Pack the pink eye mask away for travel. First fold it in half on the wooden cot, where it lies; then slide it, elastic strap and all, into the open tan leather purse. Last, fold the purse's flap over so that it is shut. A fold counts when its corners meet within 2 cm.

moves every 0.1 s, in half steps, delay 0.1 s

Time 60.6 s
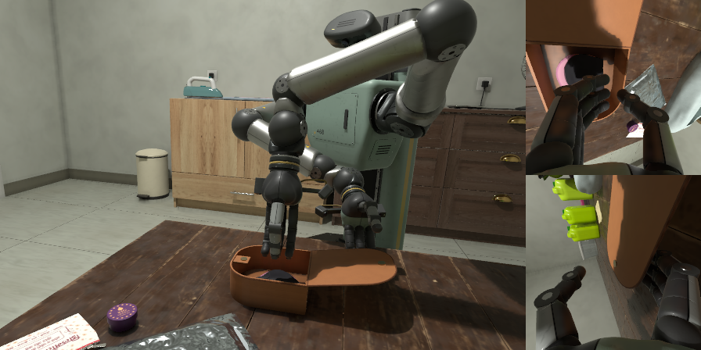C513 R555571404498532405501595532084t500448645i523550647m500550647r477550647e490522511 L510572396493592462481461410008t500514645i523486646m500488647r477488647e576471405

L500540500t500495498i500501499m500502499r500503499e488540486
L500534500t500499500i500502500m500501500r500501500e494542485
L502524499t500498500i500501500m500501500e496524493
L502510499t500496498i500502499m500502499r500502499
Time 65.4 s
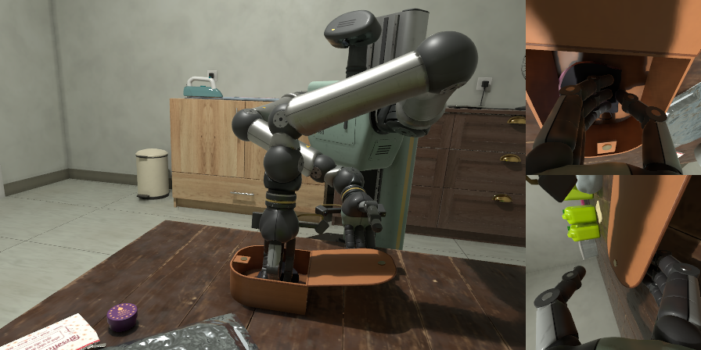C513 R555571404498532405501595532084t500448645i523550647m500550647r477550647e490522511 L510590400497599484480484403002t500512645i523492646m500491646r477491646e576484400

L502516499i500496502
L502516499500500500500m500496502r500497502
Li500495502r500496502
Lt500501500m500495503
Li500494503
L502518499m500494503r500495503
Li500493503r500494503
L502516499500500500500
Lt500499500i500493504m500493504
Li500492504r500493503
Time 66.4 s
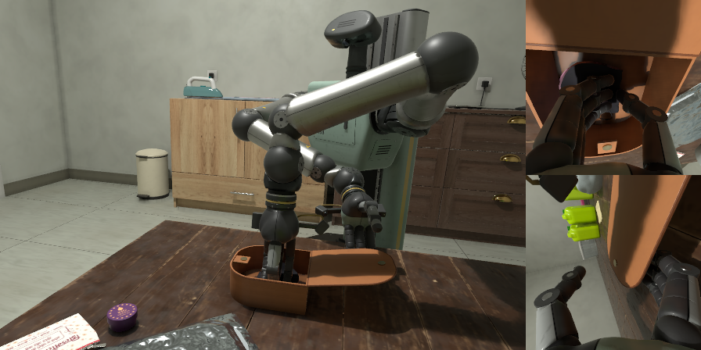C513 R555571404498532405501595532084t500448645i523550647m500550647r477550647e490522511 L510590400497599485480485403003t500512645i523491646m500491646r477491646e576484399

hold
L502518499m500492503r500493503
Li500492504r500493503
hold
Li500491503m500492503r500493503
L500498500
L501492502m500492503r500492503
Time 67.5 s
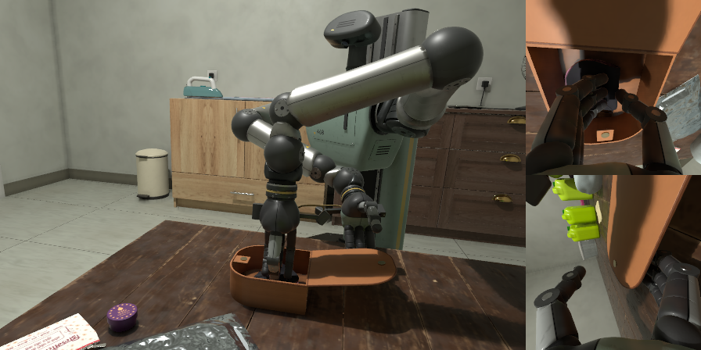C513 R555571404498532405501595532084t500448645i523550647m500550647r477550647e490522511 L510583400497599485480485403011t500512645i523483649m500483649r477484649e578482400

L502398499i500505498m500504498r500504498e518452513
L508398485t500504500i500501498m500501498r500501498e522454513
L514408466497500499500t500502500i500501499m500501499r500500499e525466510
L523428443t500505500i500497499m500497499r500496500e531478504
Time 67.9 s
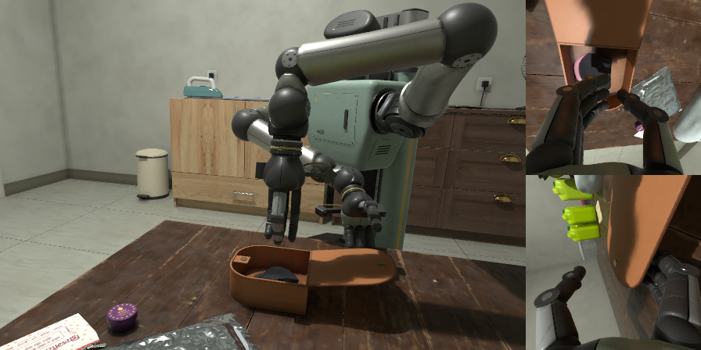C513 R555571404498532405501595532084t500448645i523550647m500550647r477550647e490522511 L512559396497599484480484403011t500515645i523486647m500486647r477486646e585471402

L529442425498500501500t500502500i500499500m500499500r500498500e533480503
L533452411496500502500t500505500i500496500m500495500r500496500e533484503
L534454408496500500500t500502500i500498500m500498500r500499500
L536456408496500500500t500505500i500495500m500495500r500496500
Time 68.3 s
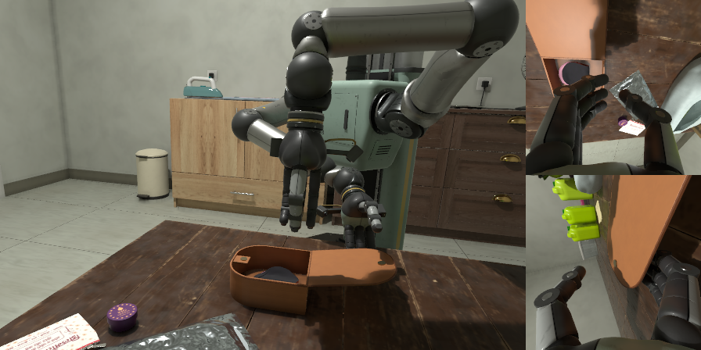C513 R555571404498532405501595532084t500448645i523550647m500550647r477550647e490522511 L518549380496598483480483404017t500518645i523484647m500483647r477483646e591468403

L535456410496500500500t500502500i500498500m500498500r500498500
L533460416496500500500t500504500i500496500m500496500r500495500
L529464425496500500500t500501500i500499500m500498500r500498500
L524472443t500504500i500496500m500496500r500496500
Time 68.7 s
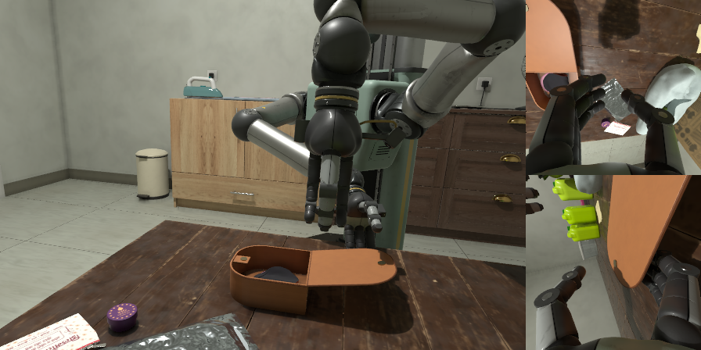C513 R555571404498532405501595532084t500448645i523550647m500550647r477550647e490522511 L526540358496598481480481404025t500522645i523480647m500479647r477479647e595467403

L516480465496498500500t500506500i500494500m500495500r500495500
L507488483i500495500m500495500
hold
hold
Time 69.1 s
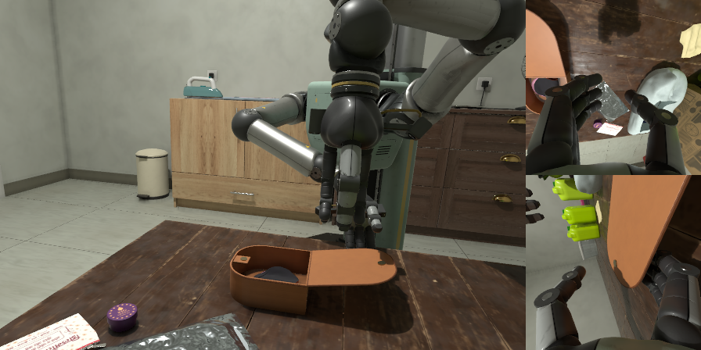C513 R555571404498532405501595532084t500448645i523550647m500550647r477550647e490522511 L528537353496598480481479404035t500527645i523474647m500474647r477475647e595467403

hold
R496482502498500501500
R492464502 L501498502
R487452502498502501500
R483446502
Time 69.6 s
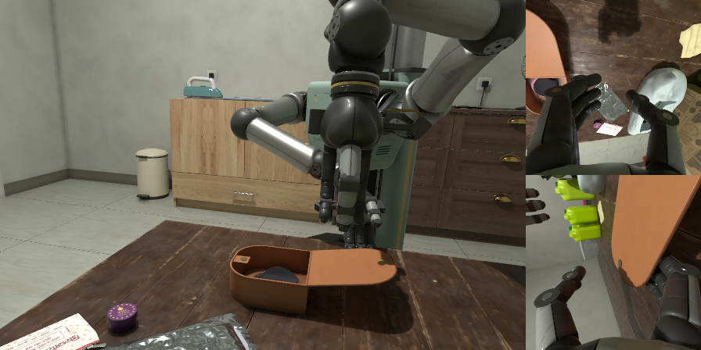C513 R554566404498531405501595531084t500448645i523550647m500550647r477550647e488520513 L528537353496598479481479404036t500528645i523474647m500474647r477474647e595467403

R479446504
R474450507
R471454508
R464458509
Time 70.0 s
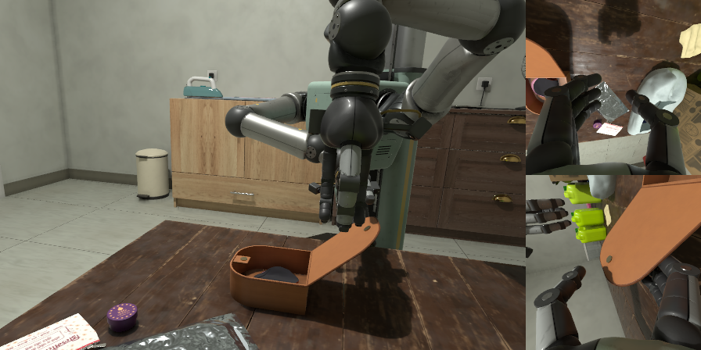C513 R549555405497531405501595531084t500448645i523551647m500550647r477550647e483519517 L528537353496598479481479404036t500528645i523474647m500474647r477474647e595467403

R458464510
R452470511
R447478511502500499500
R444484509
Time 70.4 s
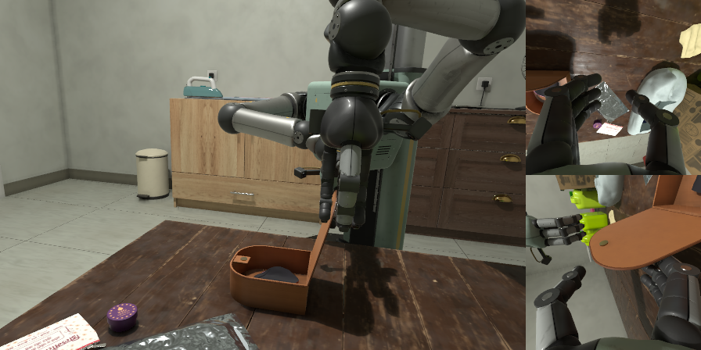C513 R539548407497531405501595531084t500448645i523551647m500550647r477550647e476517523 L528537353496598479481479404036t500528645i523474647m500474647r477474647e595467403

R443492507507500501500
R441496503512500501500
R440504501513500500500
R442510501513500500500
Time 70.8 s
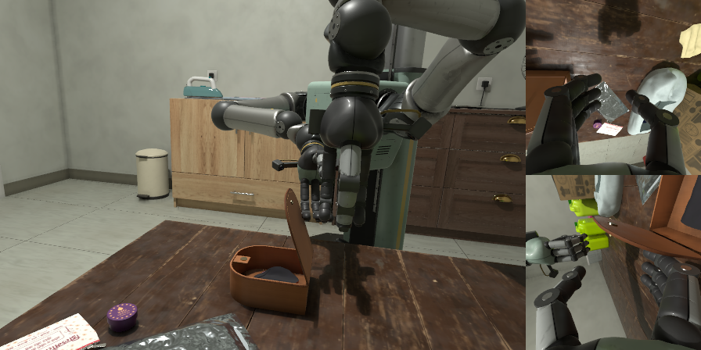C513 R526547408497537407501593537085t500448645i523551647m500550647r477550647e471515529 L528537353496598479481479404036t500528645i523474647m500474647r477474647e595467403

R445516499515500499500
R449524497515500499500
R451530496515500499500
R453536497515500499500
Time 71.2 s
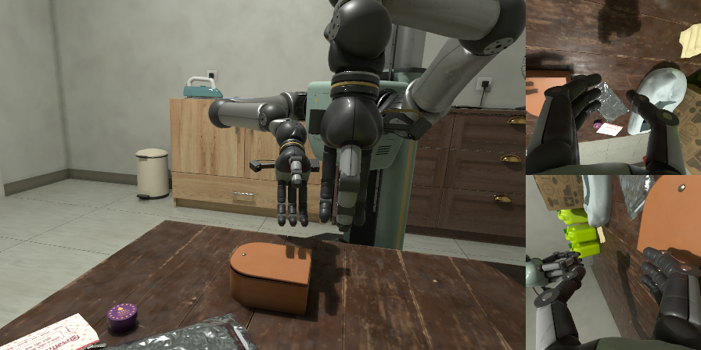C513 R516551407497546411501589546085t500448645i523551647m500550647r477550647e469515531 L528537353496598479481479404036t500528645i523474647m500474647r477474647e595467403

R462538497513500500500
R470536498510500502500
R477532498507500501500
R483528497506500499500
